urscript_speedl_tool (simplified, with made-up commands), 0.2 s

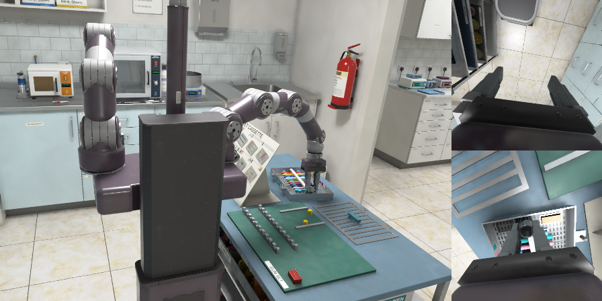R 423 718 1485, 3 99 -16, -98 0 -18, 28. L -418 577 1362, 0 100 0, -93 0 -36, 94. Base. Camera 776, 2 36 93, 100 -7 0

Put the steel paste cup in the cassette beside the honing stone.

right: speedl(in_tool([-0.002, 0.002, 0.017, 0.00, 0.00, -0.04]), a=5)
right: rq_move(255)
left: speedl(in_tool([0.000, 0.000, 0.000, 0.00, 0.00, 0.00]), a=5)
left: rq_move(0)
set_base([0.000, 0.000, 0.00])
